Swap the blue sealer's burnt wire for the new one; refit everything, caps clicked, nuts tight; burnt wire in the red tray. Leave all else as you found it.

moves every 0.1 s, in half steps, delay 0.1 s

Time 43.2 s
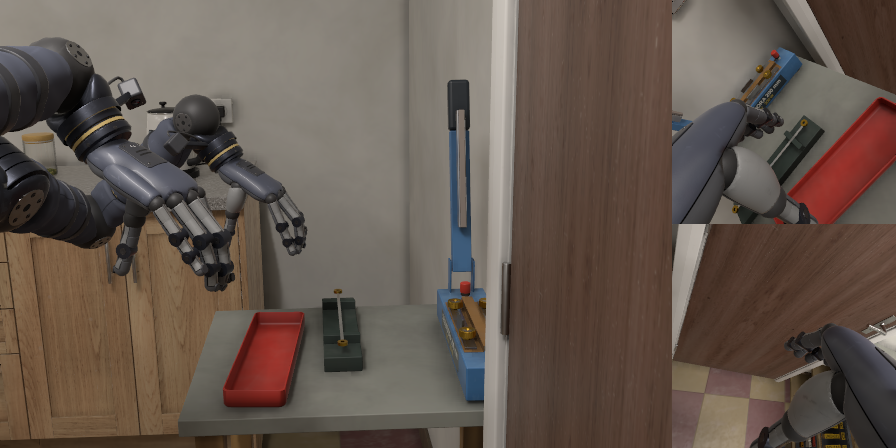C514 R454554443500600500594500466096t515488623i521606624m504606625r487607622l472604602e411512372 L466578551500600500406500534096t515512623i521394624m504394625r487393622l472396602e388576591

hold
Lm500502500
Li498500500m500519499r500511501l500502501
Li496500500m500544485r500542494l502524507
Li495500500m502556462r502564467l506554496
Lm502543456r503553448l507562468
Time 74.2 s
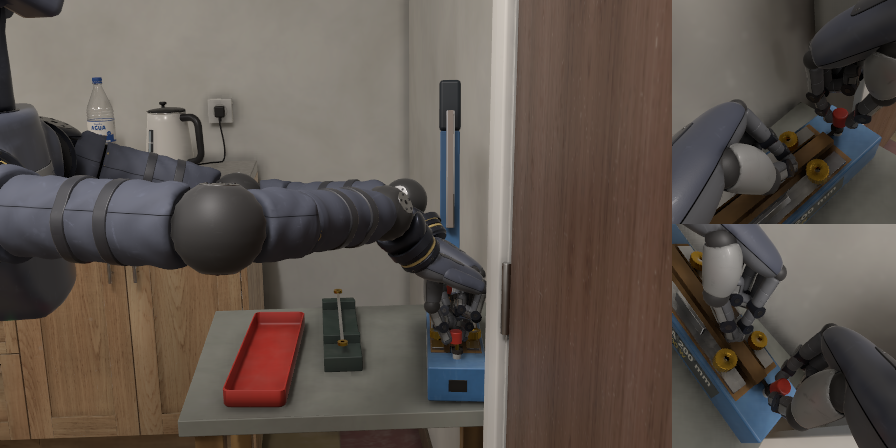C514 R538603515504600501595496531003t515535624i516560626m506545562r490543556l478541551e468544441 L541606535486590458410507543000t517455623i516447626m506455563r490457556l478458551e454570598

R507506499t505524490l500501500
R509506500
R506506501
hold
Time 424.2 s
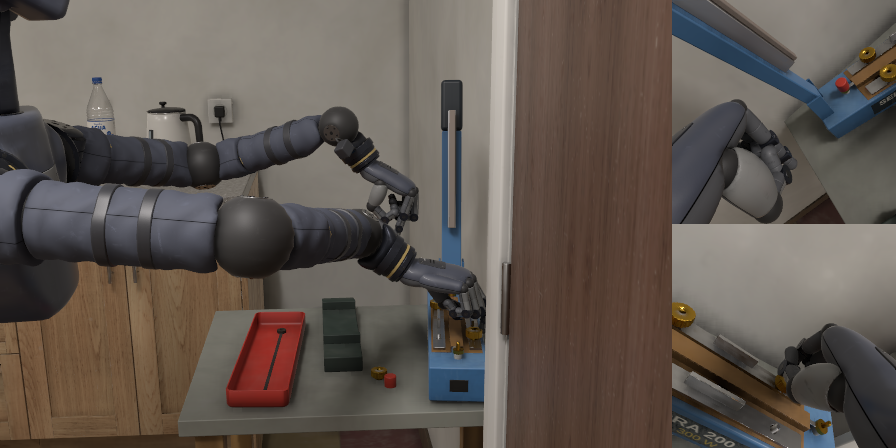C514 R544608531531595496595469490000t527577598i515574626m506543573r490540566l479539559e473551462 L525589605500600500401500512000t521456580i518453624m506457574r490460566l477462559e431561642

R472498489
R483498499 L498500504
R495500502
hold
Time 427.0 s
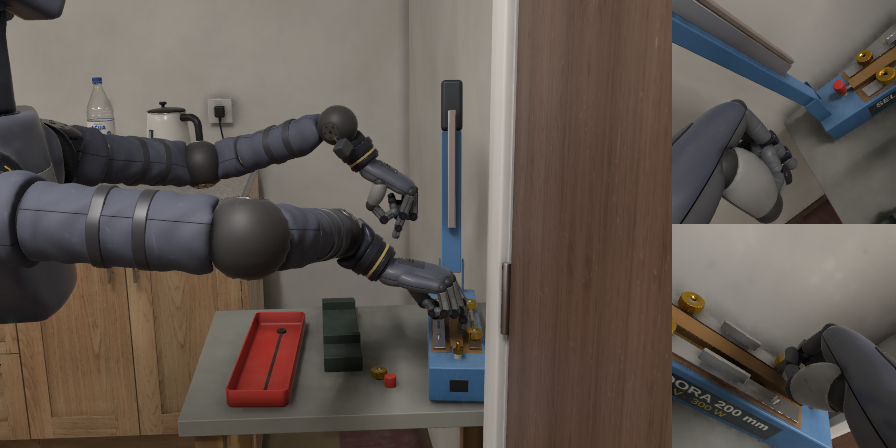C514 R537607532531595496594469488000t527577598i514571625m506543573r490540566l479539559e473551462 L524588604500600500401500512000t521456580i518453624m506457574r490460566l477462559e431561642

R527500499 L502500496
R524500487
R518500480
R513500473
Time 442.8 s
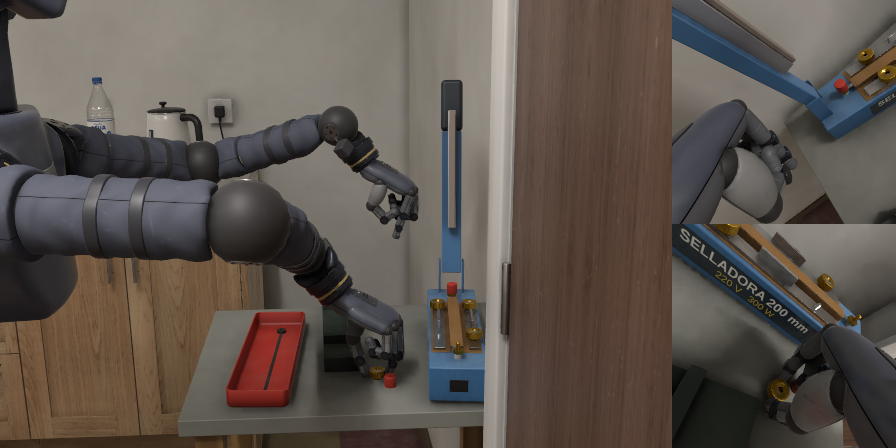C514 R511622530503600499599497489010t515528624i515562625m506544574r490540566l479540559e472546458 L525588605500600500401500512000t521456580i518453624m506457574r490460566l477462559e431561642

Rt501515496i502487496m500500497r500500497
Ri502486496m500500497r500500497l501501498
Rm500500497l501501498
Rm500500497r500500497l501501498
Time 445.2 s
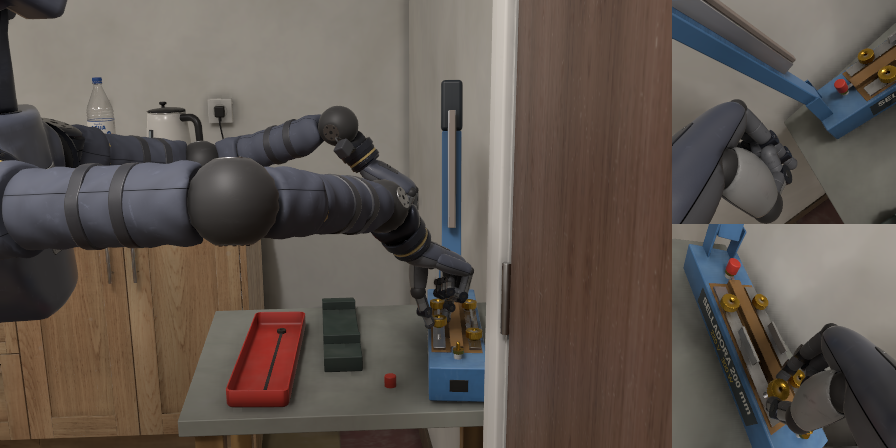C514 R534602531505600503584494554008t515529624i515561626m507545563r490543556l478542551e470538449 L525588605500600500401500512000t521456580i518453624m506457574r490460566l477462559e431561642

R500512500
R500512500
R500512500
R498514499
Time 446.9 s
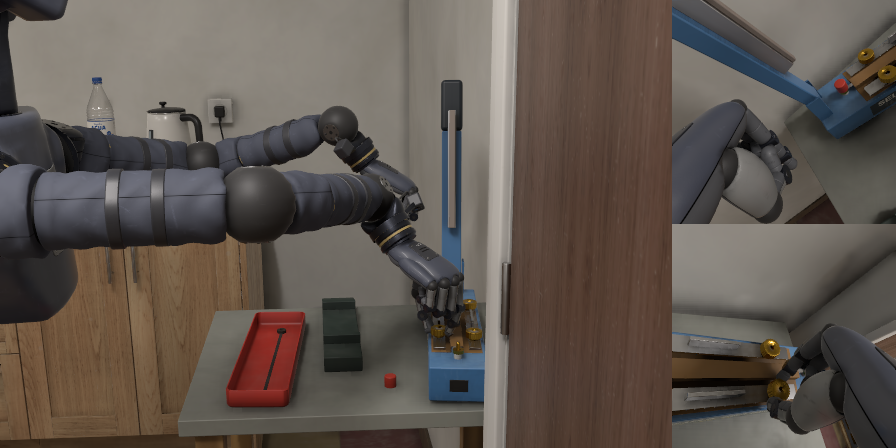C514 R535606531504600496573494432008t514530624i515561625m507545563r490543556l478542551e473546478 L525588605500600500401500512000t521456580i518453624m506457574r490460566l477462559e431561642

R497494501498536499500
R496494500498510499500
hold
hold
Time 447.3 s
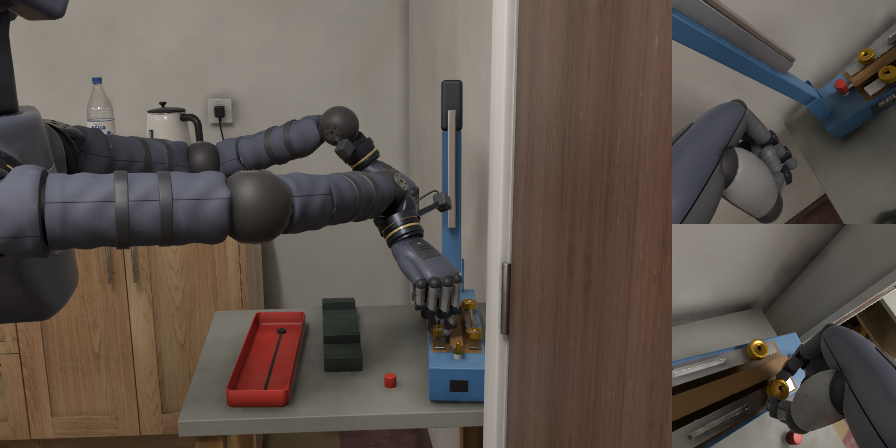C514 R535606531503600495554494416008t515530624i515561625m507545563r490543556l478542551e471549490 L525588605500600500401500512000t521456580i518453624m506457574r490460566l477462559e431561642

R497496501t501511497i502489497
R498496499500498500500t500501500i500499500
R495480497499490497500t500499500i500501500
R493464497496478494500t500497500i500502500
R485470493492458488500t500496500i500503499
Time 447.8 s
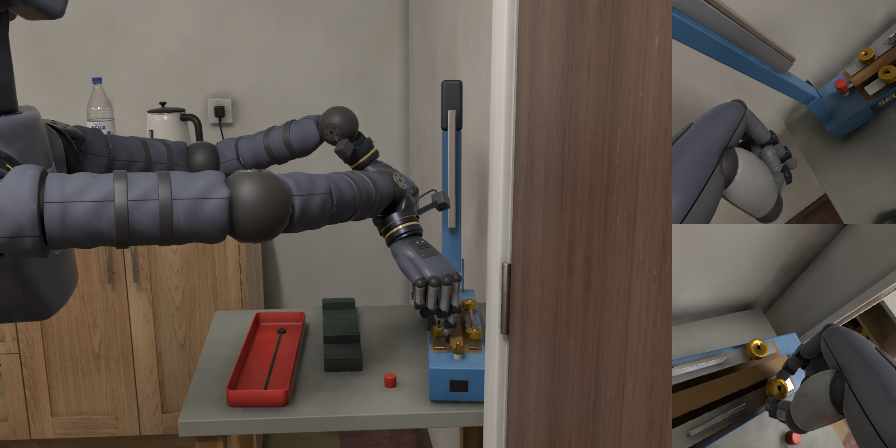C514 R534605531504600495556493417010t515529624i515564626m507545563r490543556l478542551e471548489 L525588605500600500401500512000t521456580i518453624m506457574r490460566l477462559e431561642

R479490488490440484500i500506500m500500502r500499502l500499501
R476502485490428484500m500498507r500498506l500498505
R474502484489422482500m500499506r500499504l500499504
R473502487490430484500m499500506r500497504l501499506e493488406
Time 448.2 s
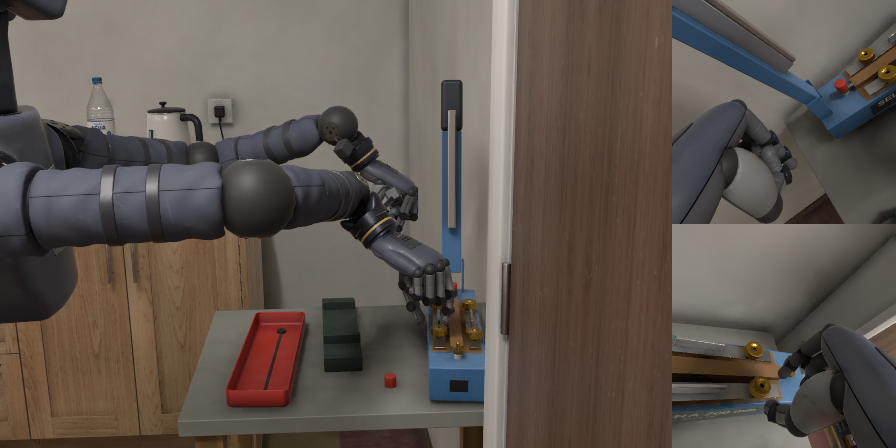C514 R531601528518598492583481448016t515525624i515568626m507545565r490542558l478540552e473542471 L525588605500600500401500512000t521456580i518453624m506457574r490460566l477462559e431561642

R477500492492446488500m499500505r500498504
R486502496494468493500m500499504l501499504
R495502497499488497500m500499503l500500502
R500502500500498500500m500500502r500500502
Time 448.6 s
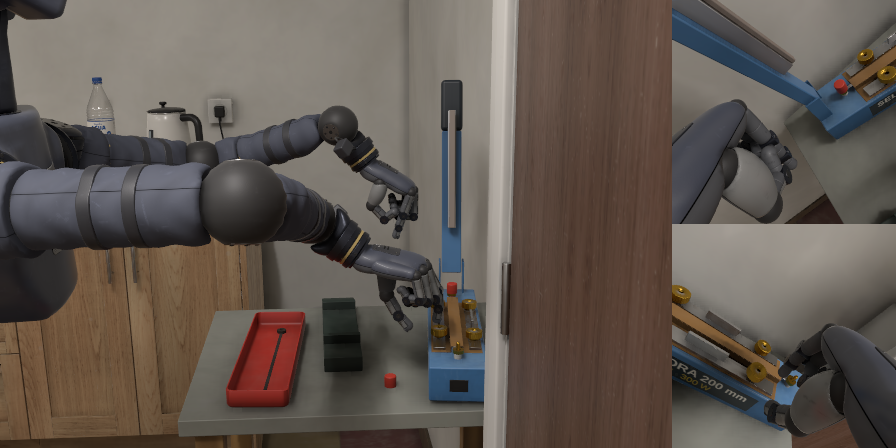C514 R527601526530595496594469487016t515525624i515569626m506544572r490539564l479539558e472540455 L525588605500600500401500512000t521456580i518453624m506457574r490460566l477462559e431561642

Rl500500501
R500498500500500500500t500502500r500501501
Rt502520498
Rt506539487
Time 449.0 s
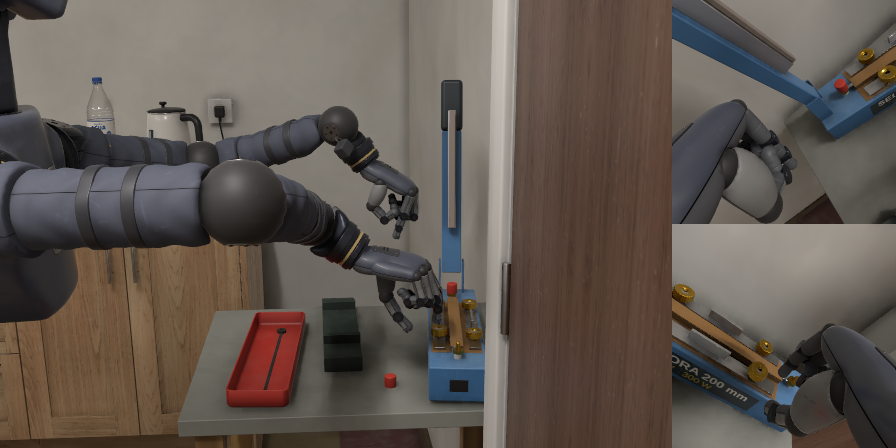C514 R527601526531595496594469489016t515525624i515569626m506543574r490539565l479539560e472540455 L525588605500600500401500512000t521456580i518453624m506457574r490460566l477462559e431561642

Rt508545475
Rt508537473
hold
hold
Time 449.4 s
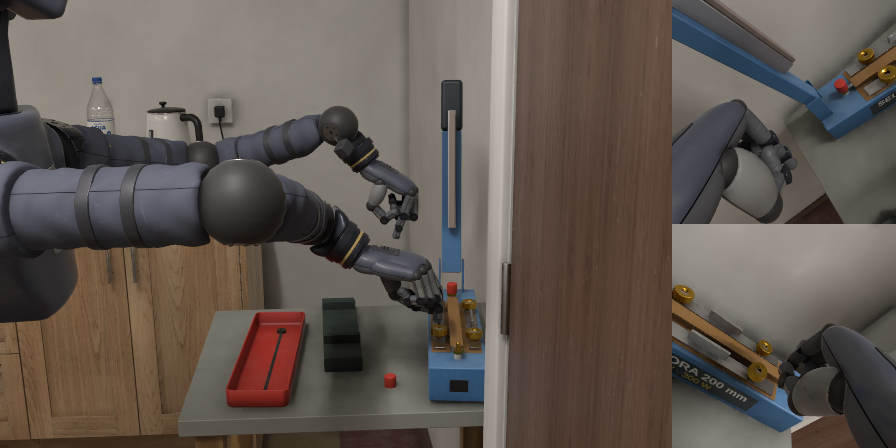C514 R527601526531595496594469489000t522567607i515572626m506544574r490540565l479539560e472540455 L525588605500600500401500512000t521456580i518453624m506457574r490460566l477462559e431561642

hold
hold
hold
R499512502
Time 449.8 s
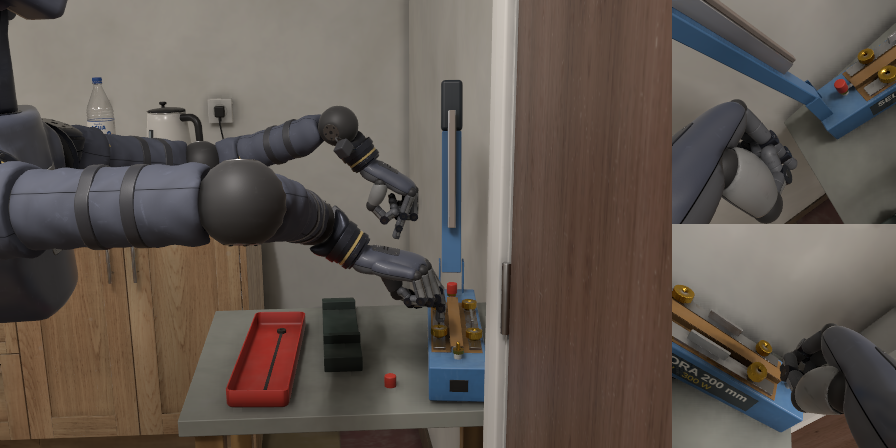C514 R527601526531595496594469488000t525572602i515574626m506544575r490540565l479539560e472540455 L525588605500600500401500512000t521456580i518453624m506457574r490460566l477462559e431561642

R499524502
R499530502
R499526502
R500516504
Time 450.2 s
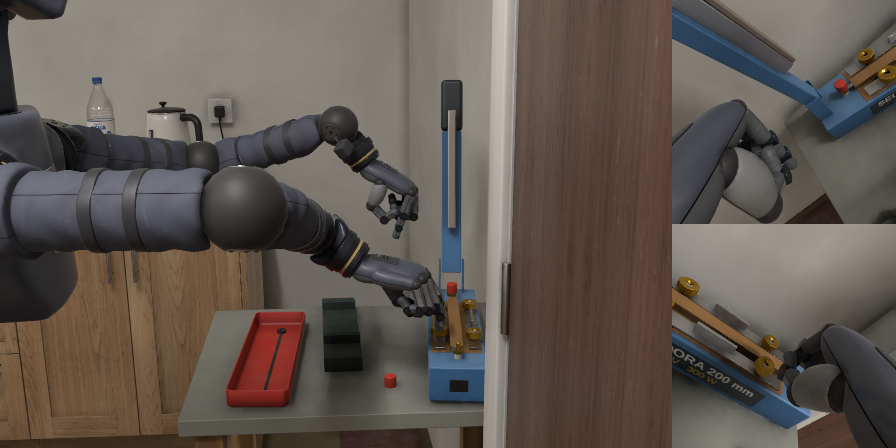C514 R527605527531595496594469489000t526573601i514574626m506544574r490540565l479539560e472542456 L525588605500600500401500512000t521456580i518453624m506457574r490460566l477462559e431561642

R498508508
R490502513
R482500516
R482500525
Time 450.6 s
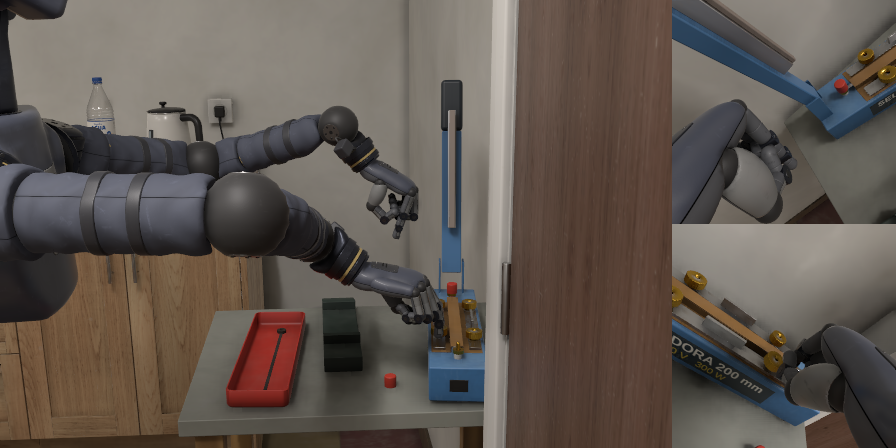C514 R526608528531595496594469488000t526574601i514575626m506544574r490540565l479539560e472544457 L525588605500600500401500512000t521456580i518453624m506457574r490460566l477462559e431561642

R490498531
R498498537
R510500540 L501502507
R522500528i501497500
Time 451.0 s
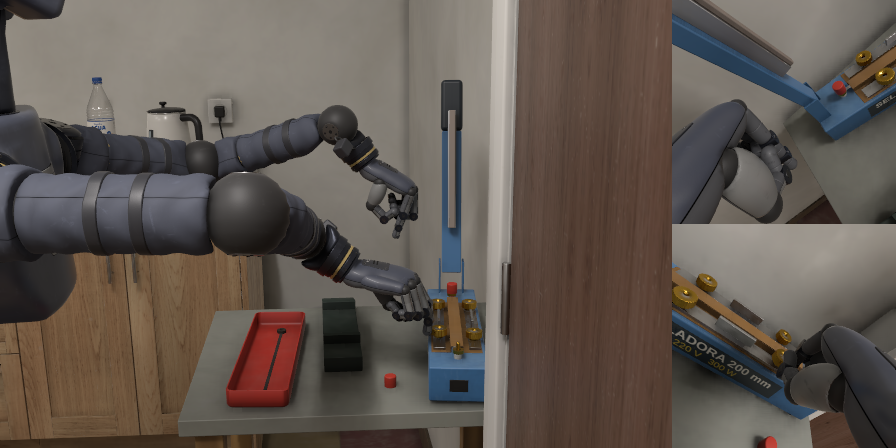C514 R524607532531595496594469487000t526574601i514571626m506543574r490540565l479539560e473544461 L524588604500600500401500512000t521456580i518453624m506457574r490460566l477462559e431561642

R526500510 L501502498
R526500492
R523498484 L500498496
R516498479
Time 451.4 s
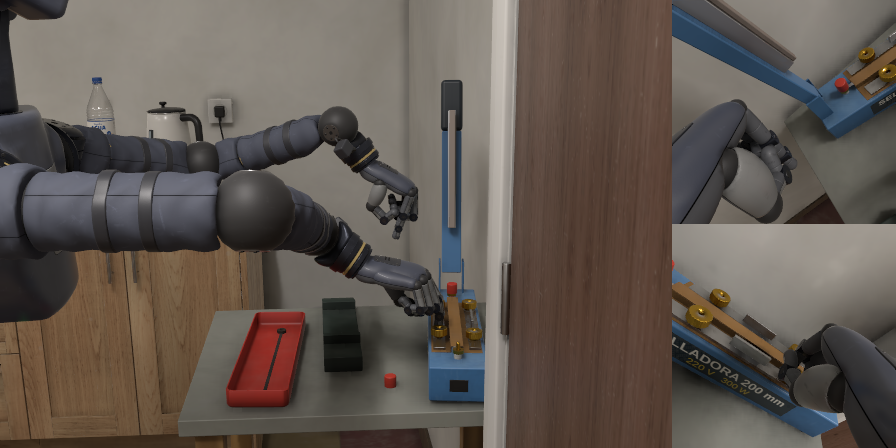C514 R529608536530595496594469489000t526574600i514573626m506544574r490540565l479539560e473545465 L525588605500600500401500512000t521456580i518453624m506457574r490460566l477462559e431561642

R509500471 L500500500
R500500467
R488500468
R478498477
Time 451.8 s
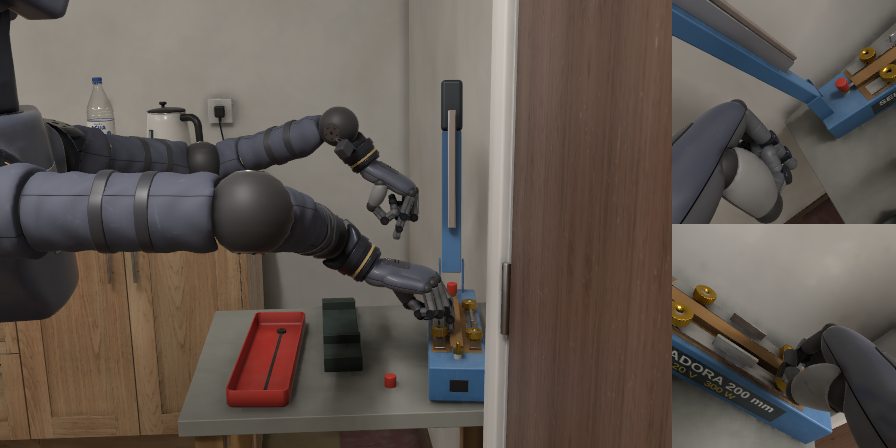C514 R531608531531595496595469489000t527575600i514575626m506544574r490540565l479539560e473544461 L525589605500600500401500512000t521456580i518453624m506457574r490460566l477462559e431561642

R471498491 L497498501
R471498506
R475500515
R483500523
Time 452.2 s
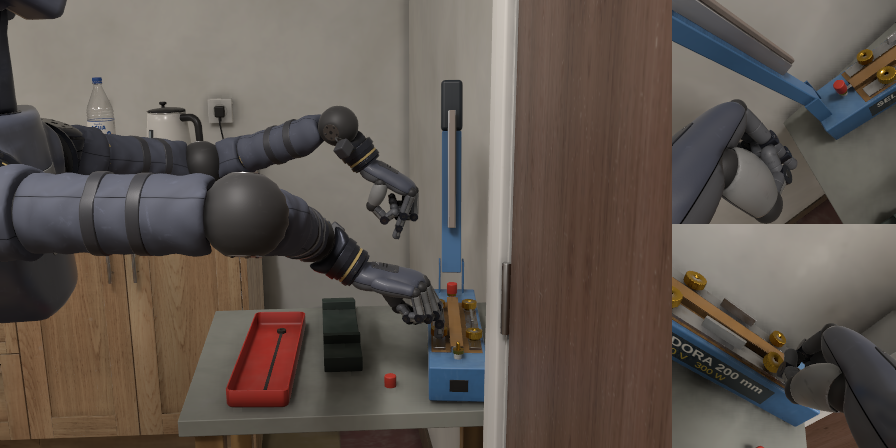C514 R526608528531595496594469488000t526575600i514574626m506544574r490540565l479539560e472544457 L525588604500600500401500512000t521456580i518453624m506457574r490460566l477462559e431561642

R491500529
R501498536
R513500535 L500502504
R522500523
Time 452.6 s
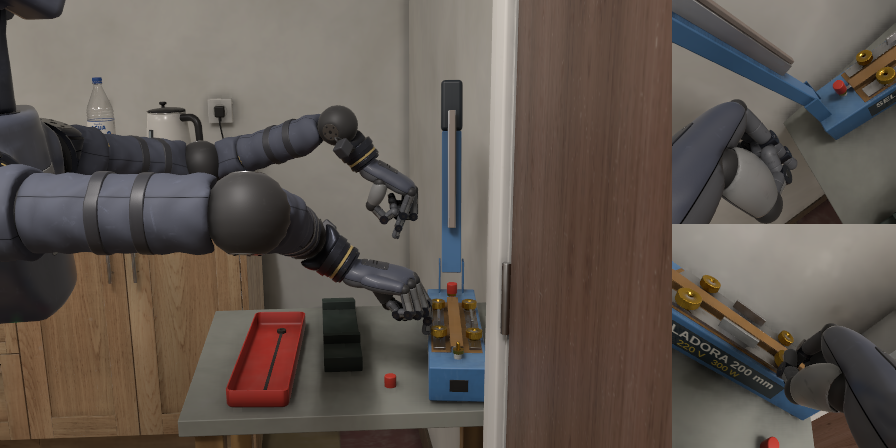C514 R523608532531595496594469488000t527575600i514571626m506543574r490540565l479539560e473544462 L524588604500600500401500512000t521456580i518453624m506457574r490460566l477462559e431561642

R527500508
R525500494
R522498486
R516498479
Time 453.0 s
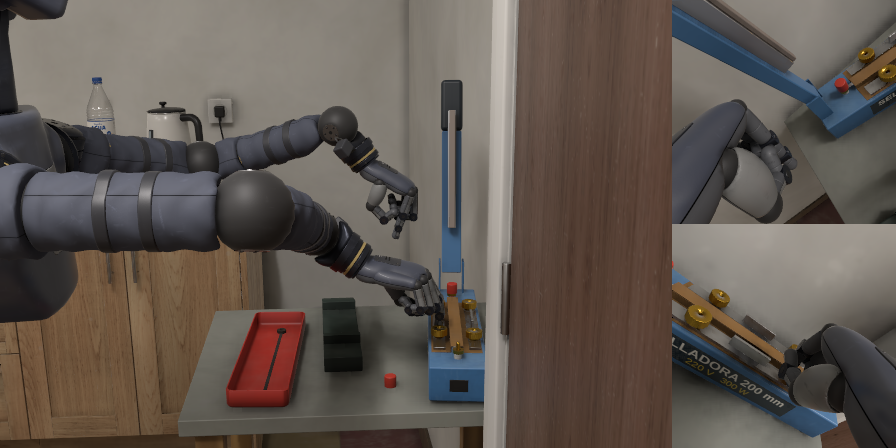C514 R529608536530595496594469489000t526575600i514573626m506544574r490540565l479539560e473545465 L524588605500600500401500512000t521456580i518453624m506457574r490460566l477462559e431561642

R508500473
R499500469
R489500466 L500498496
R479500475
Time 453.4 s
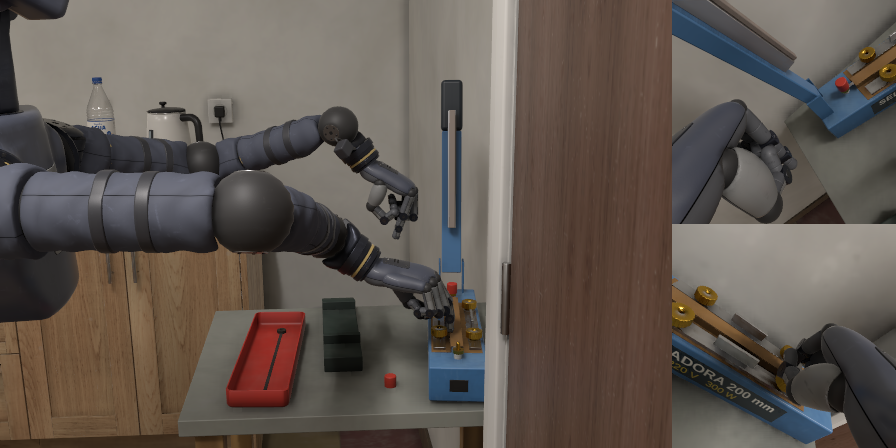C514 R531608532531595496595469489000t527576599i515575626m506544574r490540565l479539560e473544461 L525589605500600500401500512000t521456580i518453624m506457574r490460566l477462559e431561642

R472498489
R471498504
R475500515
R482500525
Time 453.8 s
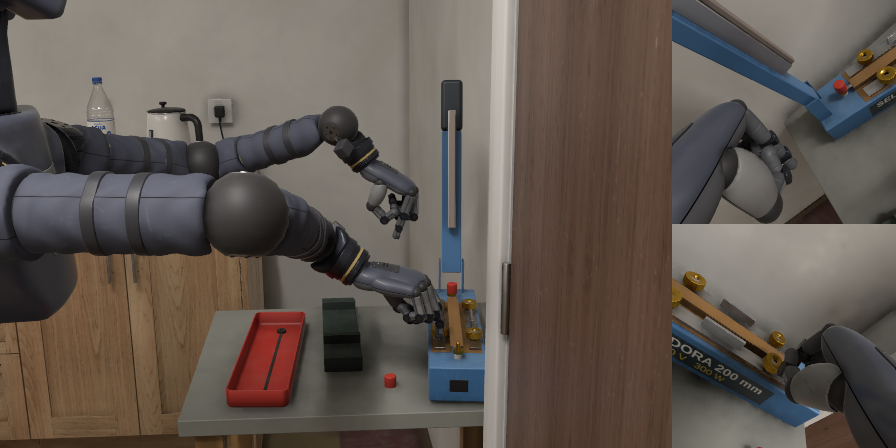C514 R527607528531595496594469488000t527576599i514574626m506544574r490540565l479539560e472544457 L525588604500600500401500512000t521456580i518453624m506457574r490460566l477462559e431561642

R488500530
R498500537
R510500540 L501502507
R522502528
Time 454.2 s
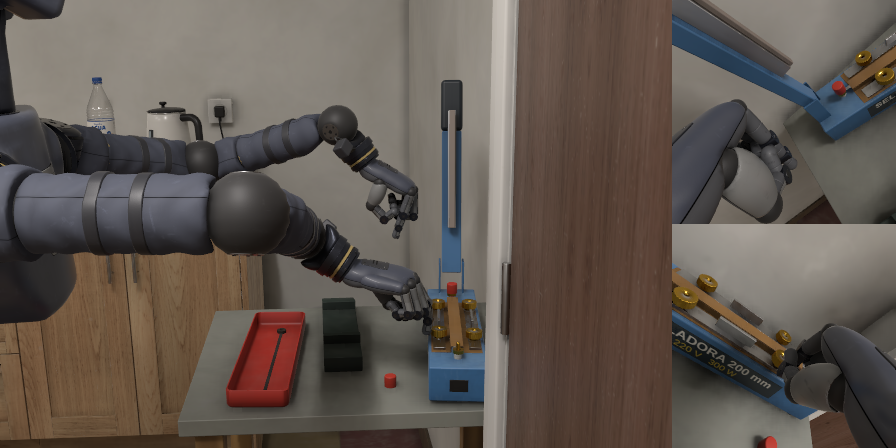C514 R524607532531595496594469488000t527575599i514571625m506543574r490540565l479539560e473544462 L524588604500600500401500512000t521456580i518453624m506457574r490460566l477462559e431561642

R526500510
R526500492
R522498486 L498498495
R512500488 L499500497
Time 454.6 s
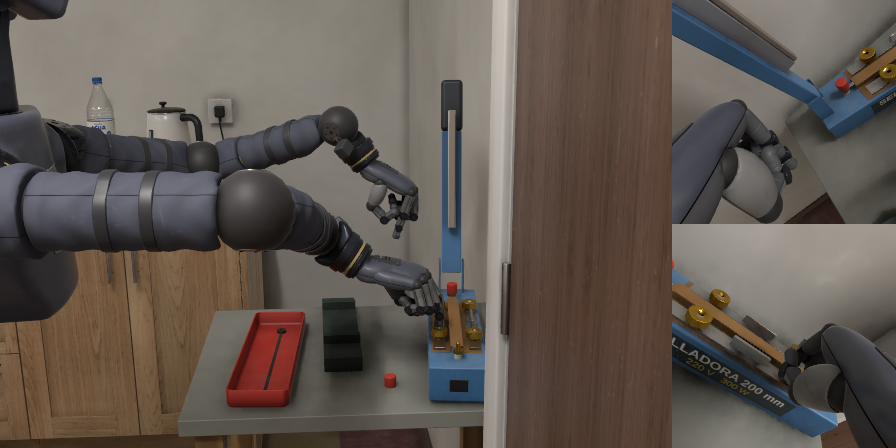C514 R529608536530595496595469489000t527575599i514572626m506543574r490540565l479539560e473545465 L525588605500600500401500512000t521456580i518453624m506457574r490460566l477462559e431561642

R505500494
hold
hold
R502500486
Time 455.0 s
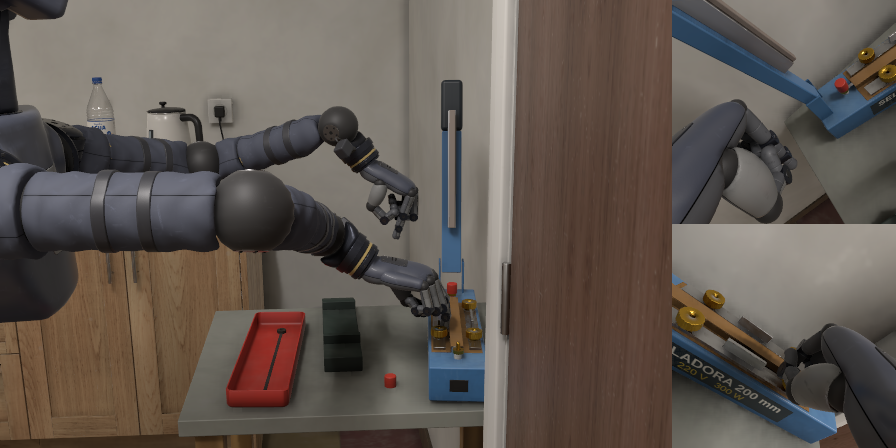C514 R531608535530595496595469489000t527575599i514572626m506543574r490540565l479539560e473545464 L525588605500600500401500512000t521456580i518453624m506457574r490460566l477462559e431561642

R503500475 L500498500
R498500471
R487500470
R478498477
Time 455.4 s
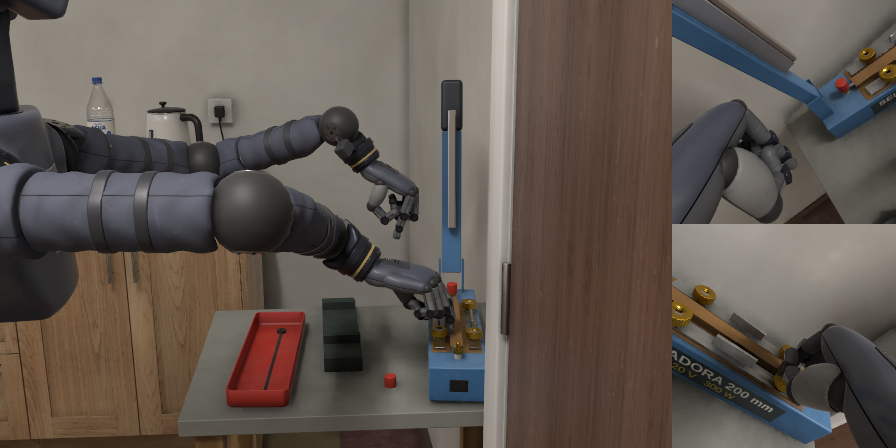C514 R531608531531595496594469489000t527576599i514575626m506544574r490540565l479539560e473544461 L525589605500600500401500512000t521456580i518453624m506457574r490460566l477462559e431561642

R472498489
R481498498
hold
R499500502
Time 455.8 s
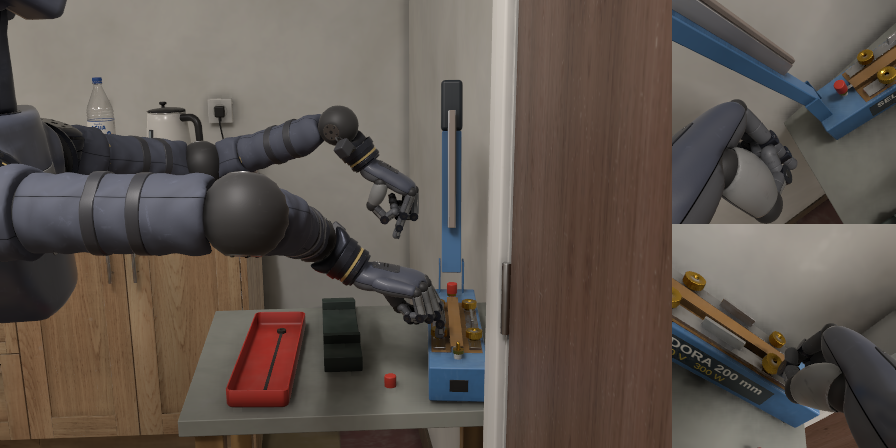C514 R527608528531595496594469488000t527576599i514574626m506544574r490540565l479539560e472544457 L525588604500600500401500512000t521456580i518453624m506457574r490460566l477462559e431561642

hold
R497500503
R488500508
R480500515
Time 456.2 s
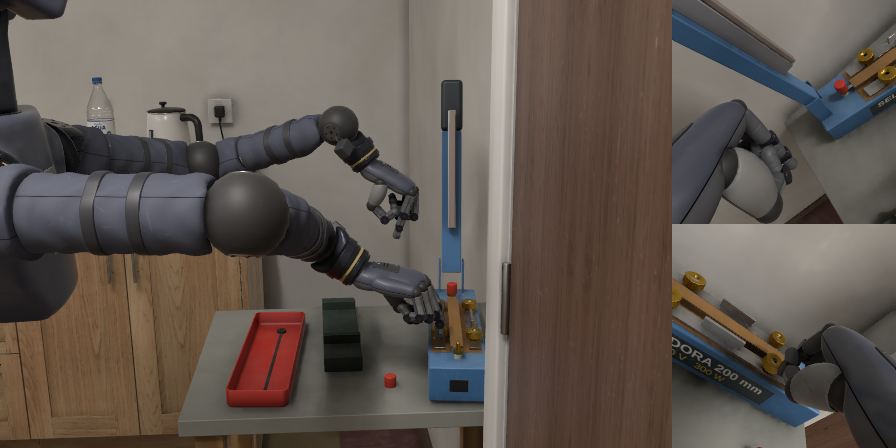C514 R527607528531595496594469488000t527576599i514574626m506544574r490540565l479539560e472544457 L525588605500600500401500512000t521456580i518453624m506457574r490460566l477462559e431561642

R483500523
R490500531
R501500536
R514500533
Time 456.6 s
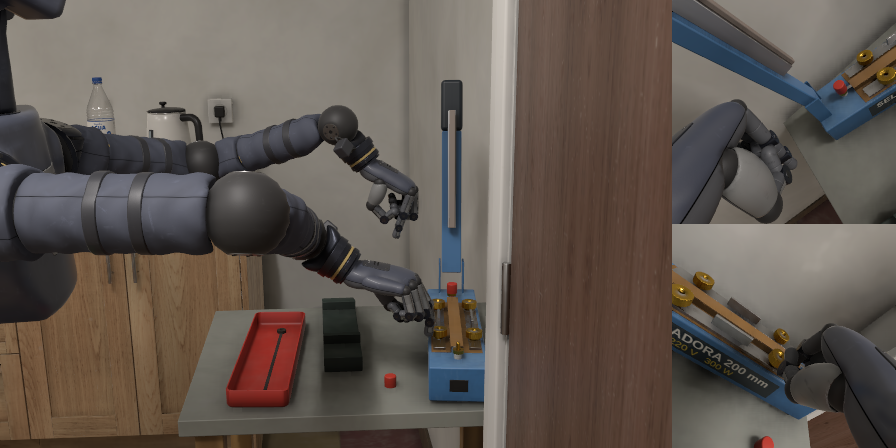C514 R523607531531595496594469487000t527576599i514571626m506543574r490540565l479539560e473544460 L524588604500600500401500512000t521456580i518453624m506457574r490460566l477462559e431561642

R521500521
R525500507
R525500494
R522500486
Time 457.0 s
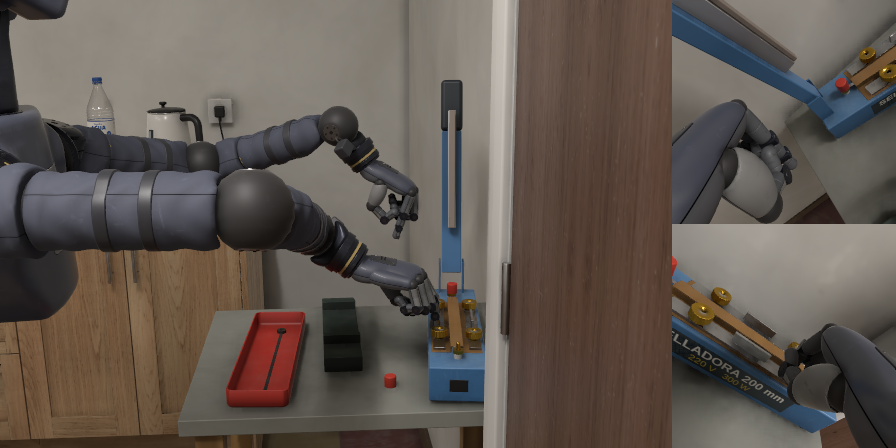C514 R527608536531595496594469489000t527576599i514572626m506543574r490540565l479539560e473545465 L525588605500600500401500512000t521456580i518453624m506457574r490460566l477462559e431561642

R517500477
R512500470
R500500467
R488500468 L498498495
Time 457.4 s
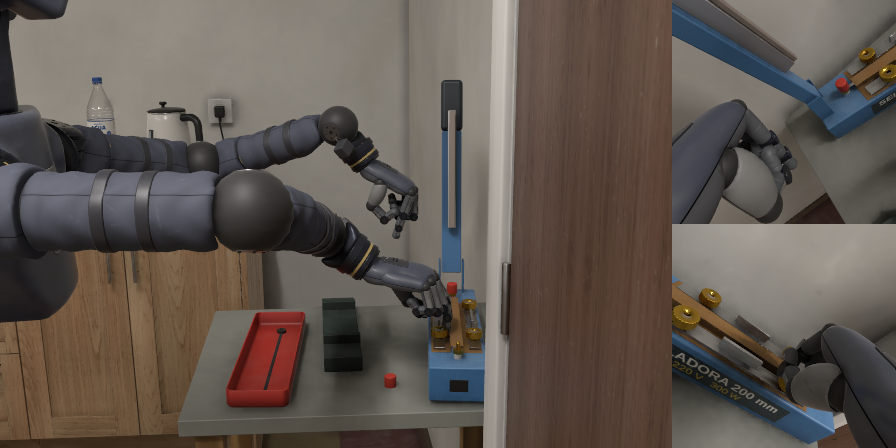C514 R531607534531595496595469489000t527576599i515573626m506544574r490540565l479539560e473544462 L525588605500600500401500512000t521456580i518453624m506457574r490460566l477462559e431561642

R477498478
R471498491 L497498501
R471500504 L498500504
R474500514
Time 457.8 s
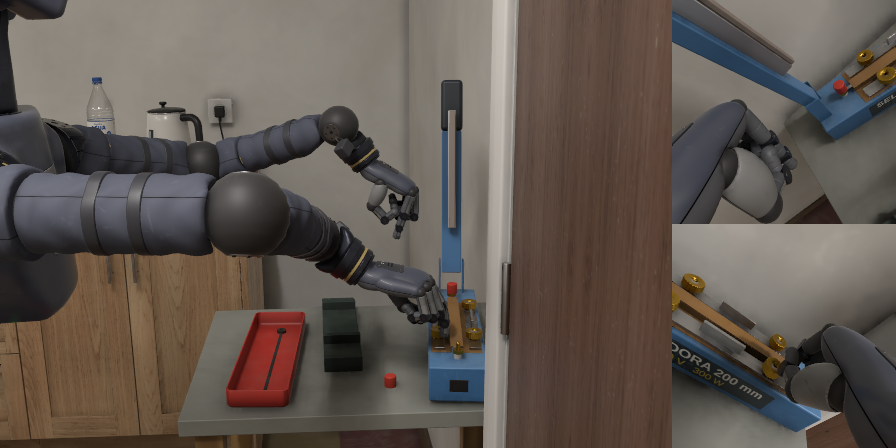C514 R528608528531595496594469488000t527577598i514575626m506544574r490540565l479539560e472544457 L525588604500600500401500512000t521456580i518453624m506457574r490460566l477462559e431561642

R481500522
R488500530
R498500537
R510500540 L501502507
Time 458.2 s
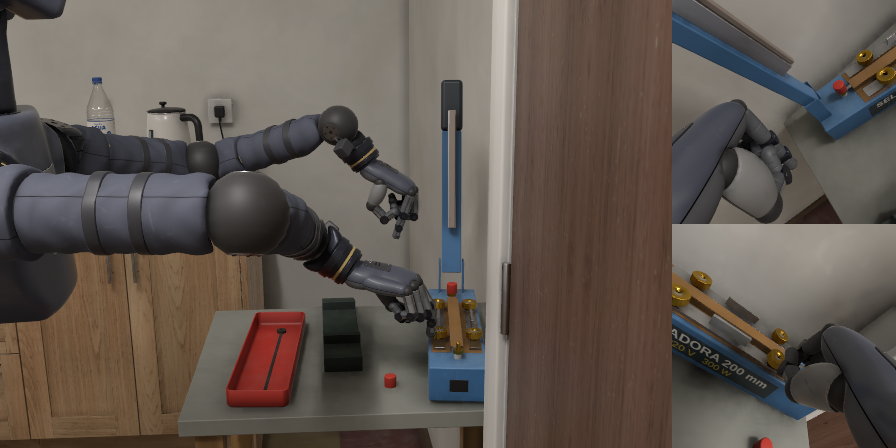C514 R524608530531595496594469487000t527576598i514572626m506543574r490540565l479539560e472544460 L524588604500600500401500512000t521456580i518453624m506457574r490460566l477462559e431561642

R521500527
R524500509 L501500498
R525500494
R522498486 L500498496
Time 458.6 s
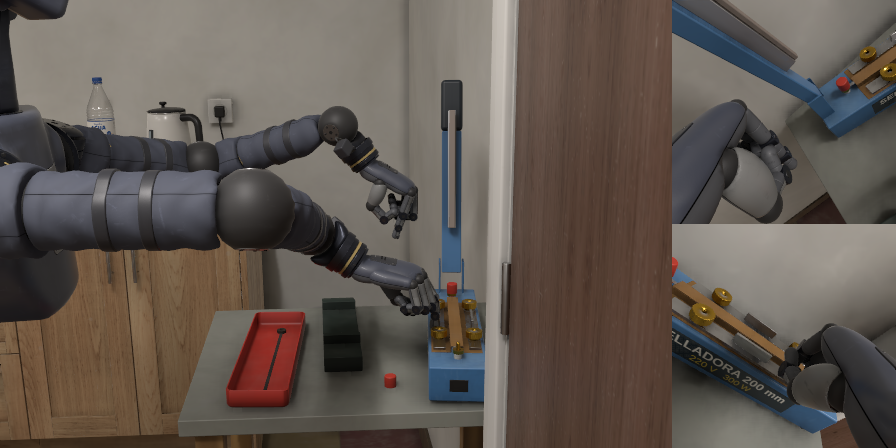C514 R528608536530595496594469488000t527576598i514572626m506543574r490540565l479539560e473545465 L525588606500600500401500512000t521456580i518453624m506457574r490460566l477462559e431561642

R515498478 L501500498
R509500471
R500500467
R489500466
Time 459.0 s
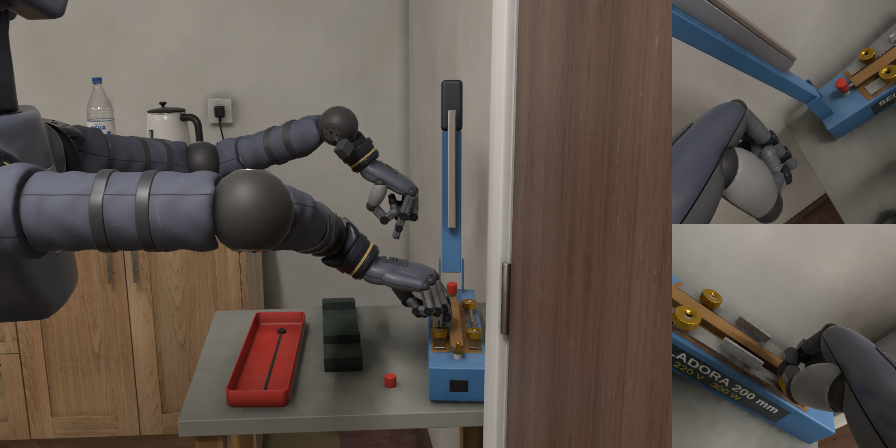C514 R531608533531595496595469489000t527576598i515573626m506544574r490540565l479539560e473544462 L525589605500600500401500512000t521456580i518453624m506457574r490460566l477462559e431561642

R477500474
R469498490 L497498503
R471498504
R477500516
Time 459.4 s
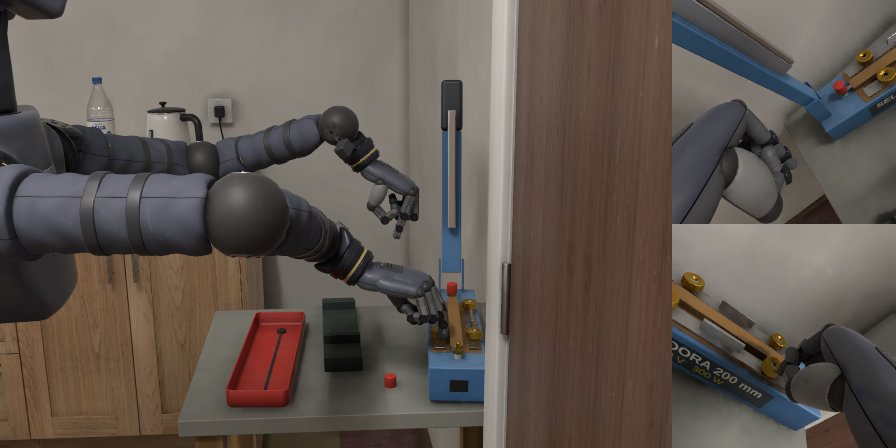C514 R528607527531595496594469488000t527577598i514574626m506544574r490540565l479539560e472544457 L525588604500600500401500512000t521456580i518453624m506457574r490460566l477462559e431561642

R484500521
R489500528
R499500535 L500500500
R513502535 L500502504
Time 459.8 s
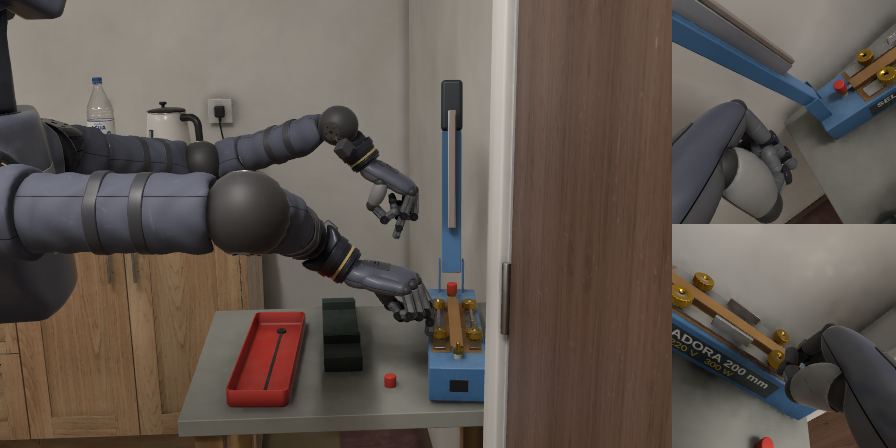C514 R524607531531595496594469488000t527576598i514572626m506543574r490540565l479539560e472544460 L525588604500600500401500512000t521456580i518453624m506457574r490460566l477462559e431561642

R522502523
R525500507 L501500498
R525500494
R522500486
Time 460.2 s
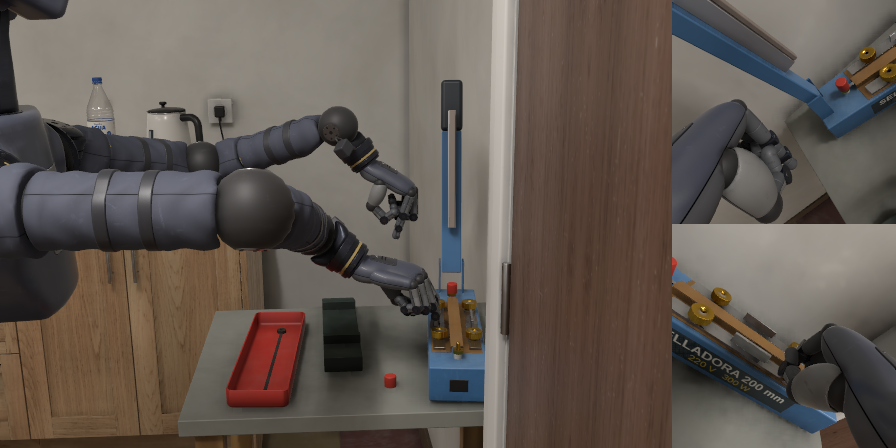C514 R527608536531595496594469489000t527576598i514572626m506543574r490540565l479539560e473544465 L525588605500600500401500512000t521456580i518453624m506457574r490460566l477462559e431561642

R516500479
R509500471
R500500467
R489500466 L500498496
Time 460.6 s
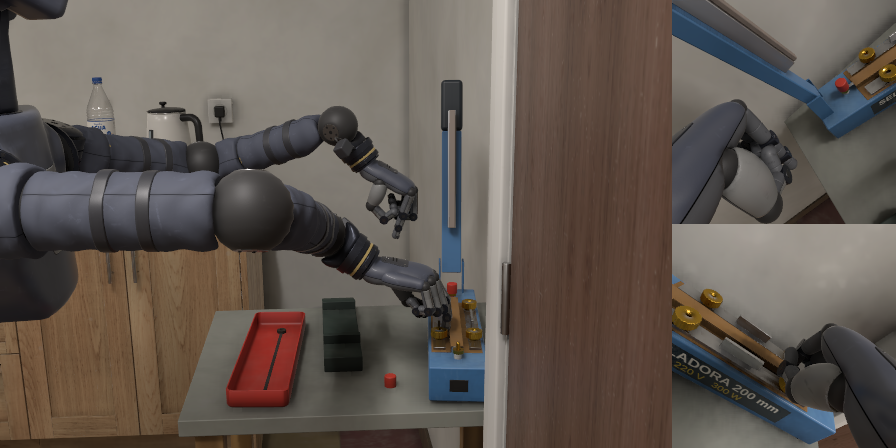C514 R531608533531595496595469489000t527576598i515573626m506544574r490540565l479539560e473544462 L525588605500600500401500512000t521456580i518453624m506457574r490460566l477462559e431561642

R477498474
R473498487
R481498498
hold
